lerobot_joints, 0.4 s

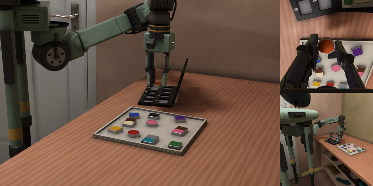R joints -21 107 69 109 66 103 28, 563 -260 927, 0 0 -100, 85 -53 0, 30. Torso joints 539. Base. Camera 297 -1476 1276, 16 94 -30, 99 -16 2
{"j1.pos": -20.5, "j2.pos": 106.9, "j3.pos": 68.8, "j4.pos": 108.7, "j5.pos": 66.5, "j6.pos": 103.4, "j7.pos": 27.8, "grip.pos": 25, "t1.pos": 539.3, "forward.pos": 0.0, "left.pos": 0.0, "turn_left.pos": 0.0}

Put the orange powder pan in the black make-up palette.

{"j1.pos": -31.9, "j2.pos": 106.7, "j3.pos": 65.9, "j4.pos": 116.7, "j5.pos": 64.0, "j6.pos": 102.7, "j7.pos": 60.5, "grip.pos": 21, "t1.pos": 540.1, "forward.pos": 0.0, "left.pos": 0.0, "turn_left.pos": 0.0}
